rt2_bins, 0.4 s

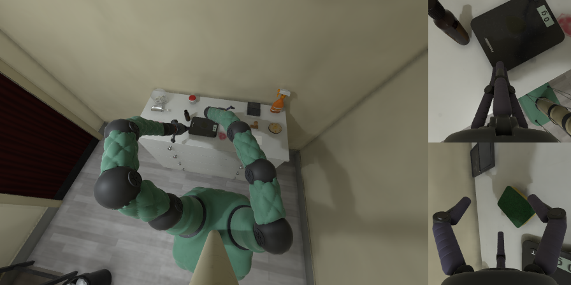R 748 14 90, 57 -51 -65, -82 -42 -38, 102. L 579 300 75, 58 -33 -74, -11 -94 33, 2. Camera 40 14 947, 46 8 -88, 17 -99 0

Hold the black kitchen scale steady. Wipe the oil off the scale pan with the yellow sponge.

0 132 124 117 128 128 128 0 133 125 116 128 128 128 255
